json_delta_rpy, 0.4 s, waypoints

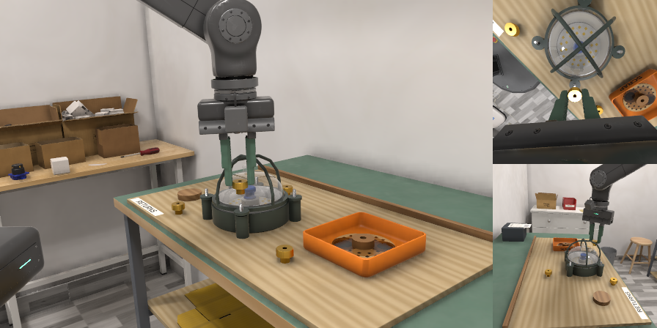R 543 66 109, 0 0 -100, 100 9 0, 23. Camera 616 -608 298, -9 97 -24, 100 8 -5

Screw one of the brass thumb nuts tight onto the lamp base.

{"arm": {"position": {"x": -0.2, "y": 2.0, "z": -18.0}, "rotation": {"roll": 0.1, "pitch": -0.1, "yaw": -0.5}, "grip": 0.00}}
